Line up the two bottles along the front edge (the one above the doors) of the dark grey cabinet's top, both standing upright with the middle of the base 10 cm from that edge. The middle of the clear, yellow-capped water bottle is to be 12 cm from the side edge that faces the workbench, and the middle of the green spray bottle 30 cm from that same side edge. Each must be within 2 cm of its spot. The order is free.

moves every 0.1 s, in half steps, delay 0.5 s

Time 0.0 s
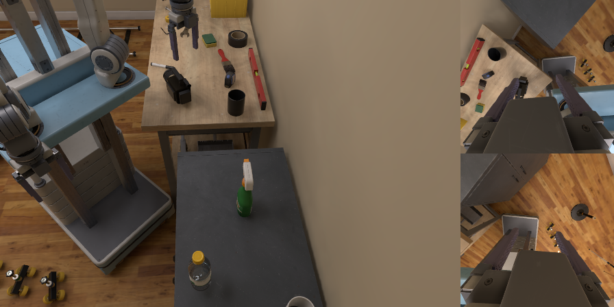C551 R388683359500600500437500422080e347579405 L466652476500600500437500422080e394579485

hold
L502504486498502500500
L504510466496504498500
L507518436492508494500
L513526406488512492500
L515530384484514490500
L517534372482514490500
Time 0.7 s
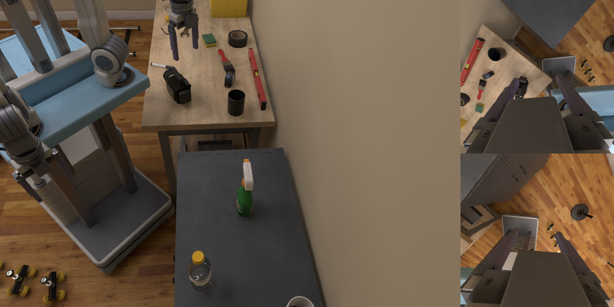C551 R388683359500600500437500422080e347579405 L466652476500600500437500422080e394579485

L517534368482516488500
L517534366482516488500
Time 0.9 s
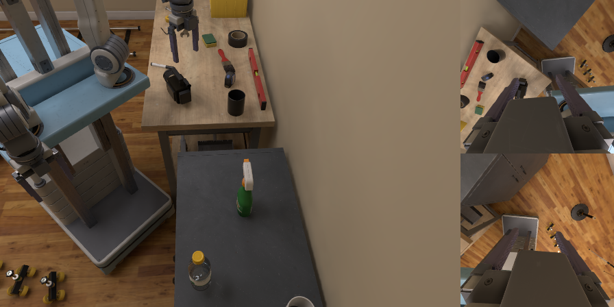C551 R388683359500600500437500422080e347579405 L467653473501600499436499423080e394579485

L517534366482516488500
L517532366480516488500
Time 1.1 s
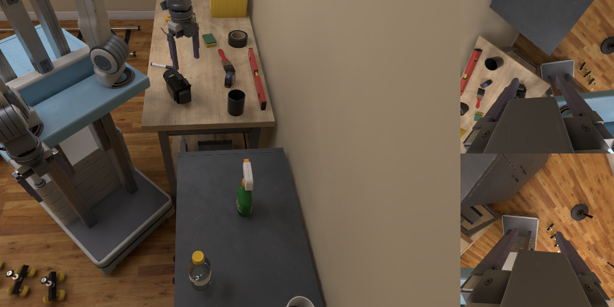C551 R388683359500600500437500422080e347579405 L468656464503600495433498426080e395579485

L517532366480516488500
L517532364480516488500
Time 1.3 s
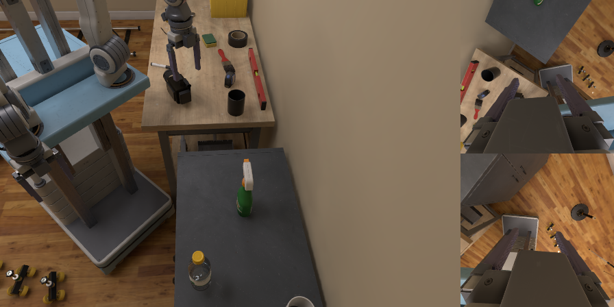C551 R388683359500600500437500422080e347579405 L469659453506599490430497429080e398579485

L517532364480516490500
L519532364482516490500
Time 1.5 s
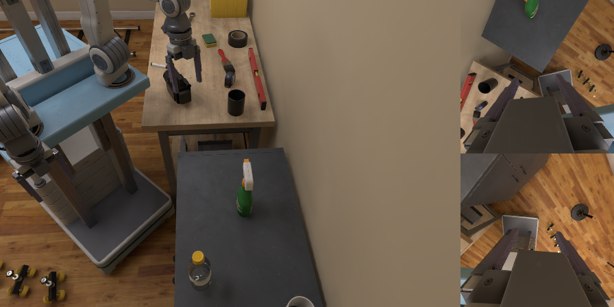C551 R388683359500600500437500422080e347579405 L471662441509598485426496433080e401579483

L519532366482516488500
L517532366480516488500
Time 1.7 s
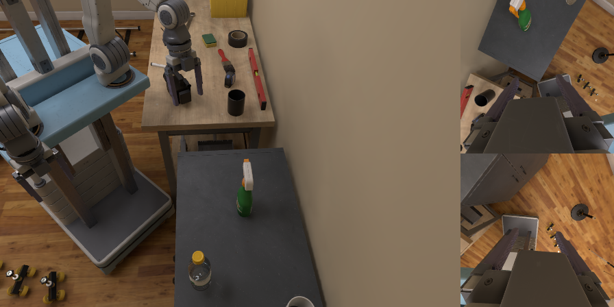C551 R388683359500600500437500422080e347579405 L472665430511597479423495437080e405579481

L517532366480516488500
L517532366480516488500
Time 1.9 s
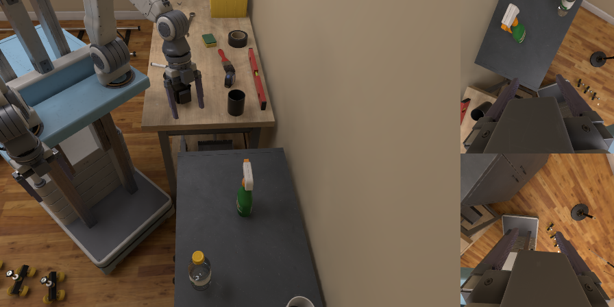C551 R388683359500600500437500422080e347579405 L474668418513595473420494441080e409580477

L517534366482516488500
L517534368482516488500
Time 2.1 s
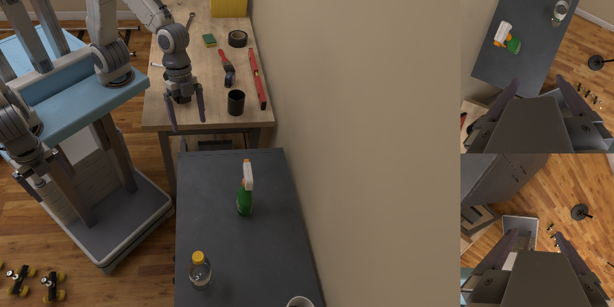C551 R388683359500600500437500422080e347579405 L475670406514594467417493445080e414581472

L519534368482516488500
L519536368480516488500
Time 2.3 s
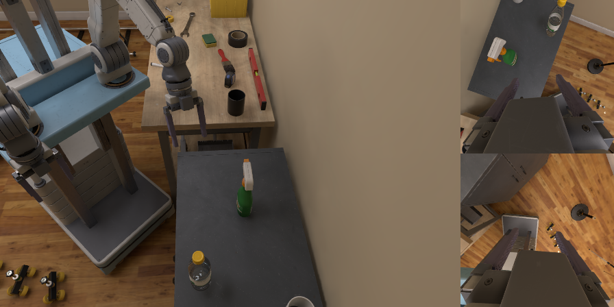C551 R388683359500600500437500422080e347579405 L476673394516591462414494450080e418583466

L519536368480516488500
L517538368480516488500
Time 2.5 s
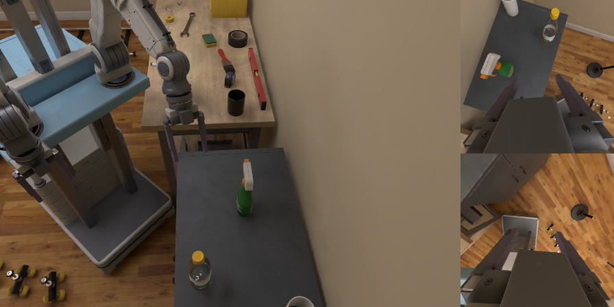C551 R388683359500600500437500422080e347579405 L478676383517588456411494454080e422586460

L519538370482516488500
L517540372482516488500
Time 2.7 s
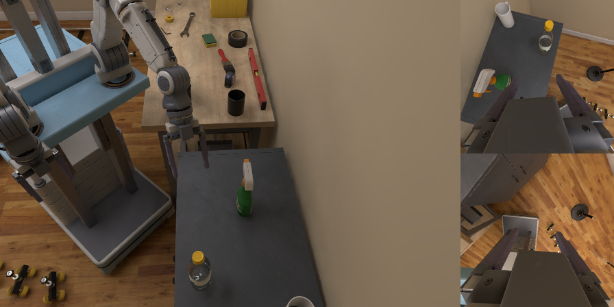C551 R388683359500600500437500422080e347579405 L479679371517585451409495459080e425590454

L517538390484514490500
L513532412486510492500
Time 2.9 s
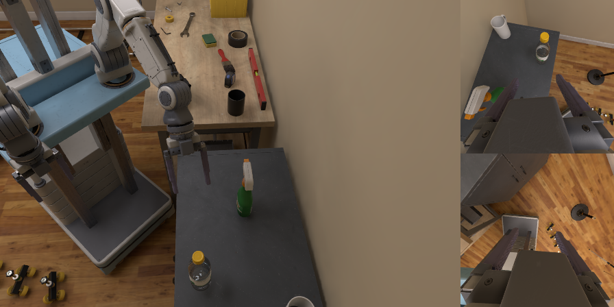C551 R388683359500600500437500422080e347579405 L481683360517582445407495463080e429594447

L509520442490506494500
L506508470494504496500
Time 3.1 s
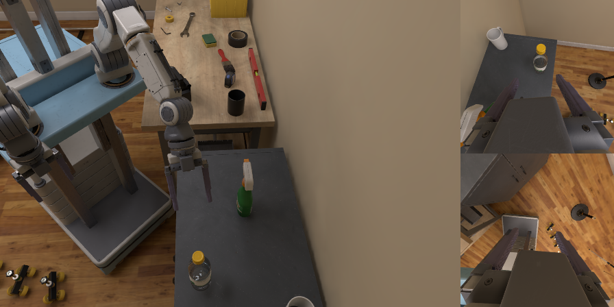C551 R388683359500600500437500422080e347579405 L482686348517578440405497468080e432600440

hold
hold
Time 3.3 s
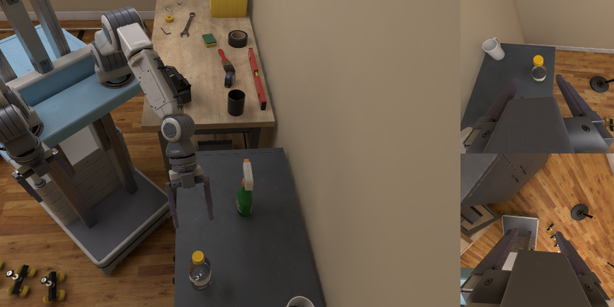C551 R388683359500600500437500422080e347579405 L483690337517575436404498473080e434607434

hold
L506520486
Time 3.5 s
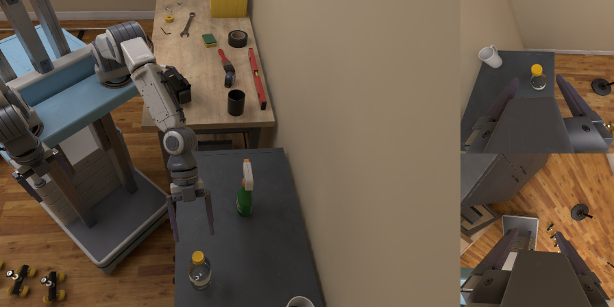C551 R388683359500600500437500422080e347579405 L484693330516572433403499476080e436614429

L510540470
L512560454
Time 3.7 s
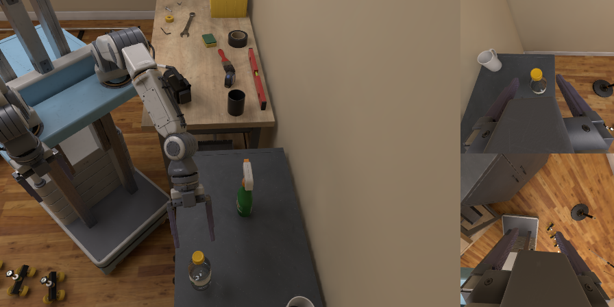C551 R388683359500600500437500422080e347579405 L484693328516571431403500477080e437617427

L514564450
L510554458
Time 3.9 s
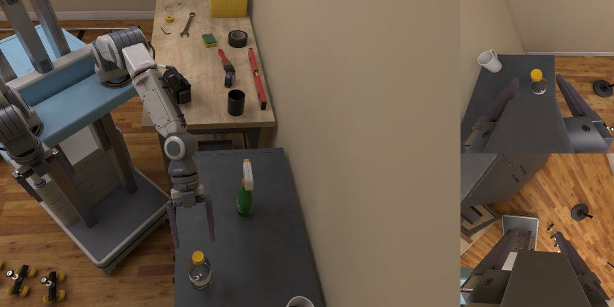C551 R388683359500600500437500422080e347579405 L485693328516571431403500477080e437617427

L508540470
L504522484
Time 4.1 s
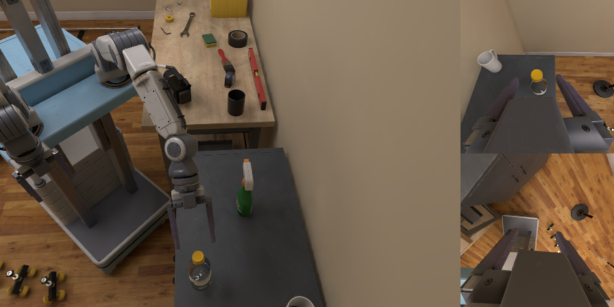C551 R388683359500600500437500422080e347579405 L485695326516571431403500477080e437618426

hold
hold
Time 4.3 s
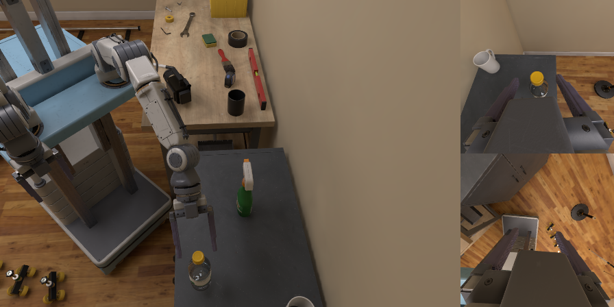C551 R388683359500600500437500422080e347579405 L486700322516571431403500477080e439624423

hold
hold
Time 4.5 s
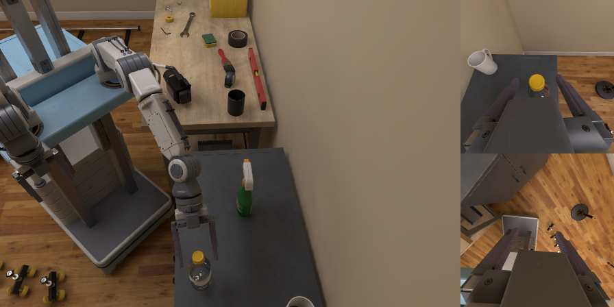C551 R388683359500600500437500422080e347579405 L487705319516571431403500477080e440631420

hold
L500498500500500500460
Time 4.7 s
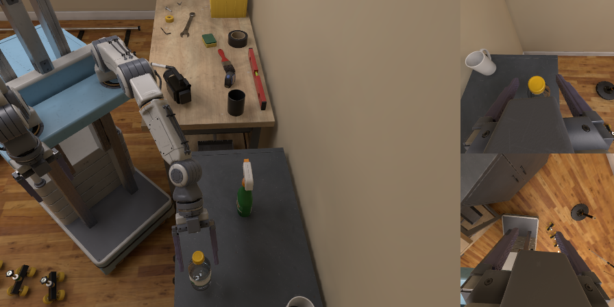C551 R388683359500600500437500422080e347579405 L487707317516571431403500477080e440634419

L500498500500500500460
L500498500500500500460
L500500500500500500460
hold
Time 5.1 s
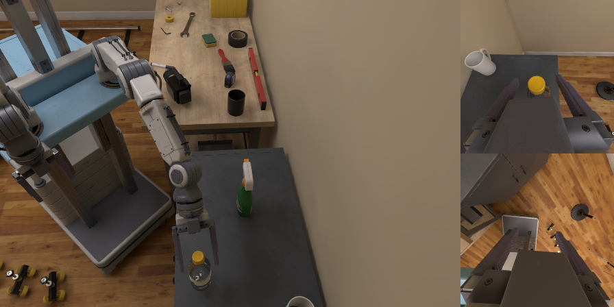C551 R388683359500600500437500422080e347579405 L487707317516571431403500477080e440635419

hold
L500498500
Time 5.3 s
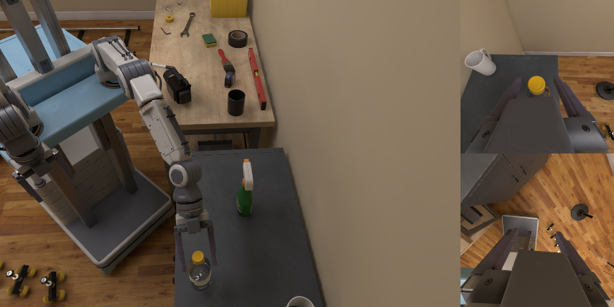C551 R388683359500600500437500422080e347579405 L487707317516571431403500477054e440635419

L500486500
L500472498
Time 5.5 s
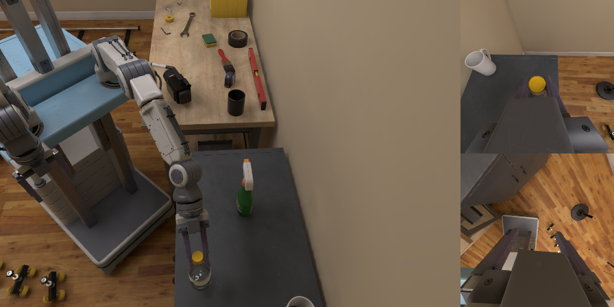C551 R388683359500600500437500422080e347579405 L487707317516571431403500477031e440635419

L500460498
L500458500
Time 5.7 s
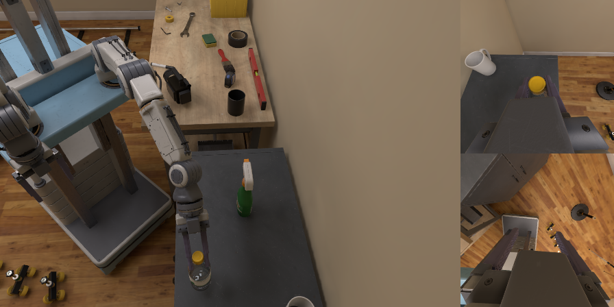C551 R388683359500600500437500422080e347579405 L487707317516571431403500477031e440635419

L500470502
hold
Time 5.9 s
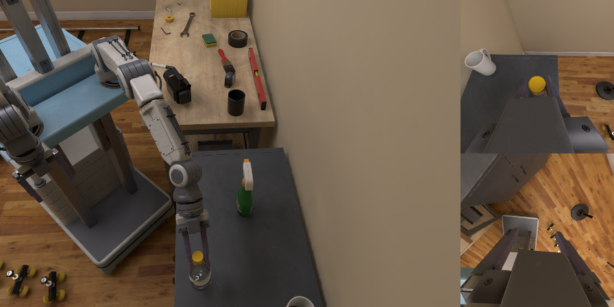C551 R388683359500600500437500422080e347579405 L487707317516571431403500477031e440635419

hold
hold
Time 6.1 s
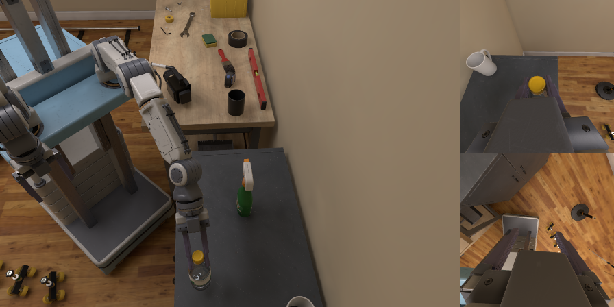C551 R388683359500600500437500422080e347580405 L488704317516571431403500477031e440634419

L498498516
L496498534500502500500
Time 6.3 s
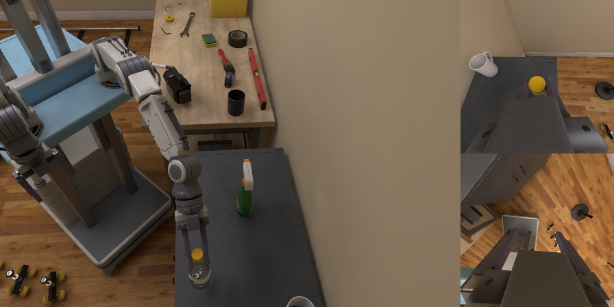C551 R388683359500600500437500422080e347579405 L487701317516571431403500477031e440632419

L495498560
L493498584500504500500
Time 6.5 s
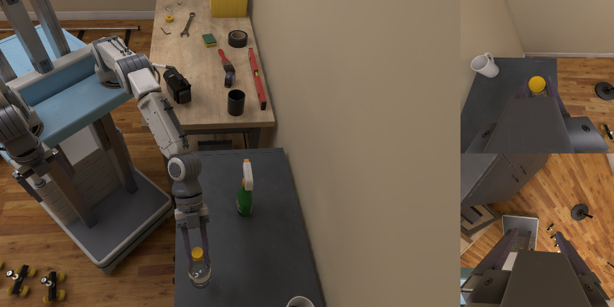C551 R388683359500600500437500422080e347579405 L487700317516571431403500477031e440631420

L491498606500506500500
L491498624500508500500
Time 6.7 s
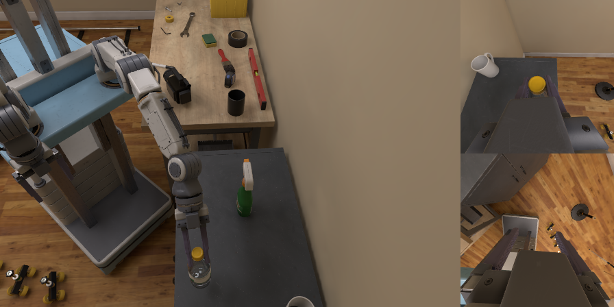C551 R388683359500600500437500422080e347579405 L487700317516571431403500477031e440631420

L489500632502510500500
L489500634502510500500
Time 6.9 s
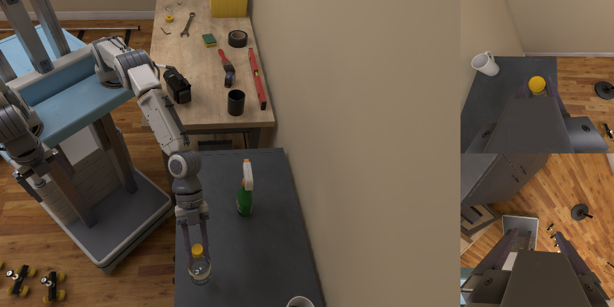C551 R388683359500600500437500422080e347579405 L487700320516571431403500478031e440629421

L487500634500510500500
L487498632500508500500
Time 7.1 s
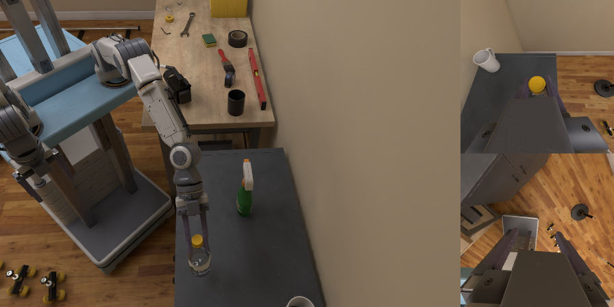C551 R388683359500600500437500422080e347579405 L486700328515570431402500479031e440623424

L487498632500508500500
L489498632500508500500
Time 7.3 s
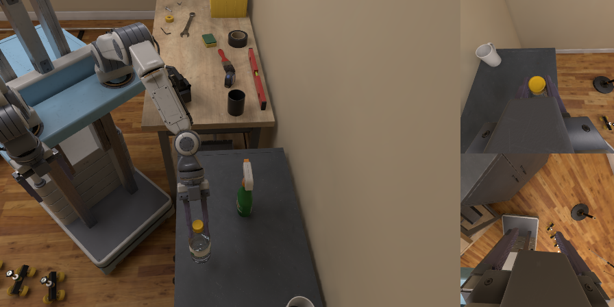C551 R388683359500600500437500422080e347579405 L486700339514570430402500481031e440616430

L489500632500510500500
L489500632500510500500
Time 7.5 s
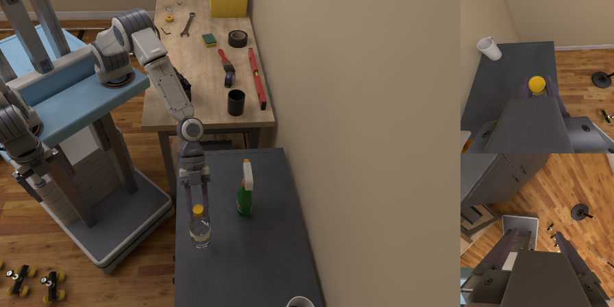C551 R388683359500600500437500422080e347579405 L485700351512571430401500484031e440609436

L487500632502510502500
L487500632502508502500
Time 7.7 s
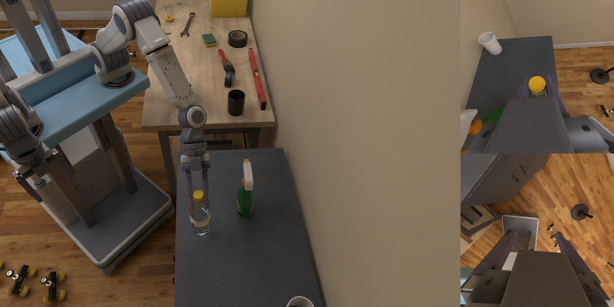C551 R388683359500600500437500422080e347579405 L484700362510571430401500486031e440604442

L487504630500508500500
L489508626500508500500
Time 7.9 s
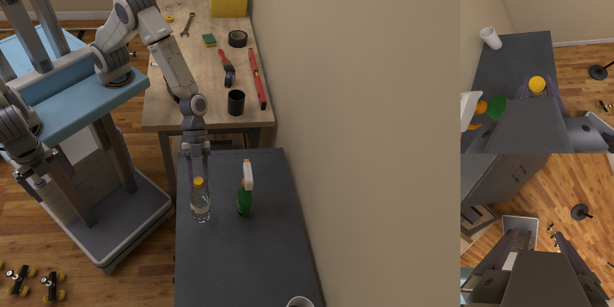C551 R388683359500600500437500422080e347579405 L483700374509570430401500488031e440600448

L491518608500508500500
L493526584
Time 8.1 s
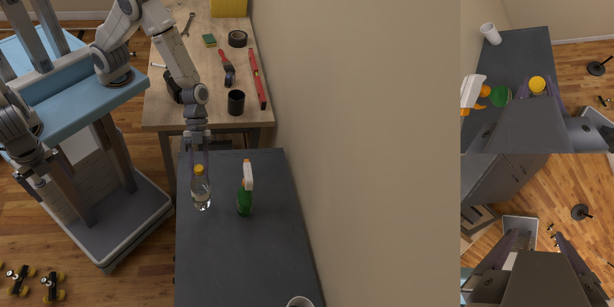C551 R388683359500600500437500422080e347579405 L482700386507570429400500491031e441597454

L494532552500504500500
L496530528
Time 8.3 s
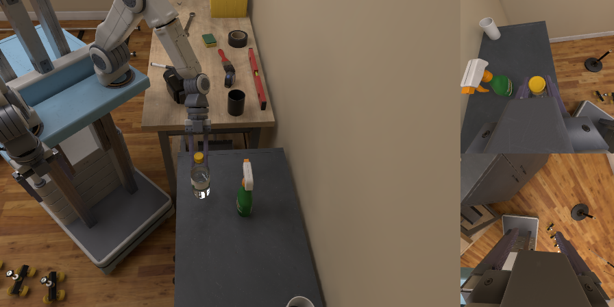C551 R388683359500600500437500422080e347579405 L481700397505571430400500493031e441595460

L498522510
L500514502
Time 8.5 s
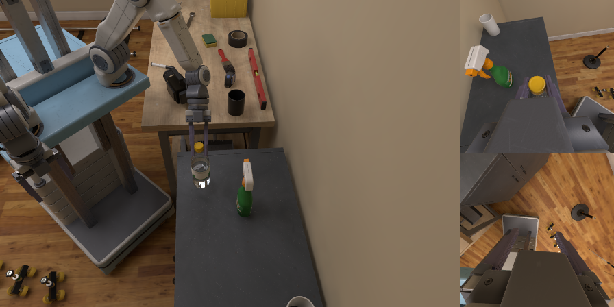C551 R388683359500600500437500422080e347579405 L481701408504570429400500495031e442594466

L500508500
hold
